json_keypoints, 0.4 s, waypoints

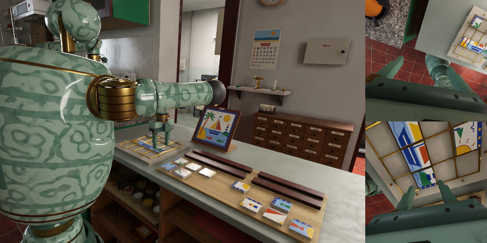R 446 -107 52, 0 0 -100, 97 -24 0, 59. L 400 304 294, 0 0 -100, 0 -100 0, 110. Base. Camera -278 -662 413, 82 50 -26, 53 -84 6
{"right": {"points": [446.2, -106.3, 172.1, 407.7, -97.3, 52.1, 484.6, -116.0, 52.1]}, "left": {"points": [400.2, 304.5, 414.2, 400.2, 239.4, 294.2, 400.0, 369.4, 294.1]}, "base": [0.0, 0.0, 0.000]}

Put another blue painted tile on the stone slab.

{"right": {"points": [434.7, -162.0, 181.1, 408.2, -132.7, 61.1, 461.1, -191.6, 61.1]}, "left": {"points": [400.1, 304.1, 414.2, 400.2, 239.0, 294.3, 400.0, 369.0, 294.2]}}
